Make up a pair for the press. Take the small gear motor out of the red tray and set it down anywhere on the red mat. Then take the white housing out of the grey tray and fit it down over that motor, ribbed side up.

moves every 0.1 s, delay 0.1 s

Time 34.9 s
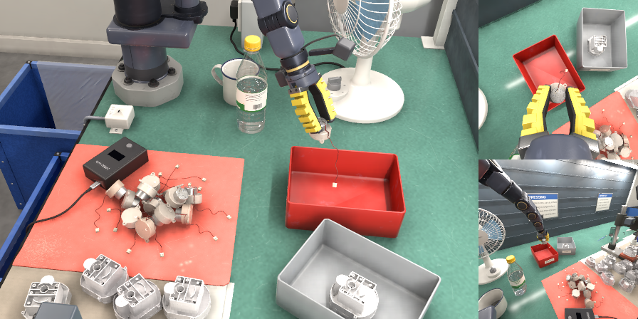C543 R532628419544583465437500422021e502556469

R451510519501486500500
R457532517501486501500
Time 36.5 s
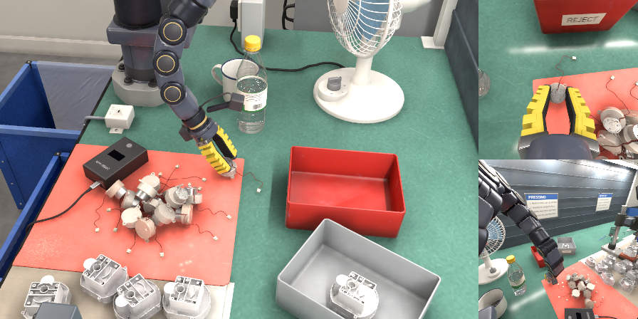C543 R494668432554583484472500404021e489586454

hold
hold
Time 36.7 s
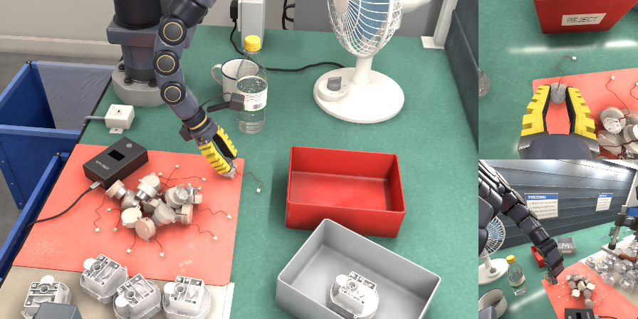C543 R494668432554583484472500404021e489586454

hold
hold
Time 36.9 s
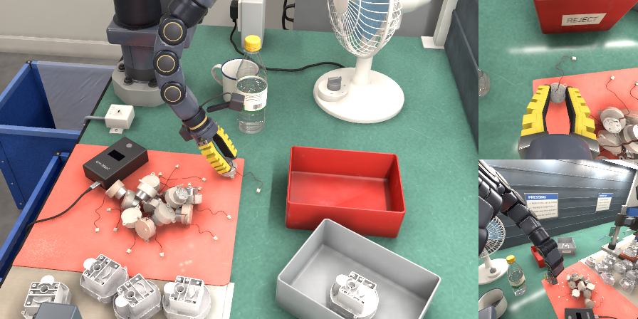C543 R494668432554583484472500404021e489586454

hold
hold
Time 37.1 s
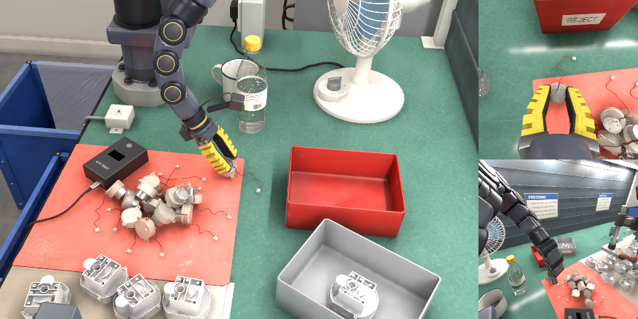C543 R494668432554583484472500404021e489586454

hold
hold
